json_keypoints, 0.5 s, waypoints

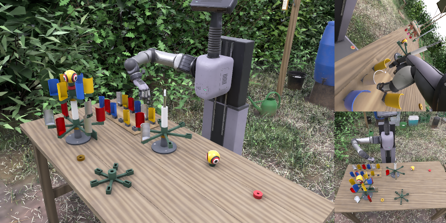R 358 -203 129, 1 0 -100, -2 100 0, 35, tips 13 6 104, 12 71 105, 5 37 62, -9 34 55. Base. Camera 1212 907 686, -62 -67 -41, -74 67 2
{"arm": {"points": [357.6, -203.1, 249.4, 358.7, -231.0, 129.5, 357.7, -175.8, 129.3], "thumb": [12.7, 6.2, 104.5], "index": [12.3, 71.4, 105.4], "middle": [5.3, 36.8, 62.3], "ring": [-8.5, 33.6, 55.5]}, "base": [0.0, 0.0, 0.000]}

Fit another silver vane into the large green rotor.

{"arm": {"points": [356.7, -206.7, 222.8, 356.8, -234.5, 102.9, 357.2, -179.3, 102.8], "thumb": [12.6, 6.1, 104.5], "index": [12.3, 71.6, 105.4], "middle": [5.3, 36.6, 61.7], "ring": [-8.5, 33.6, 55.0]}}
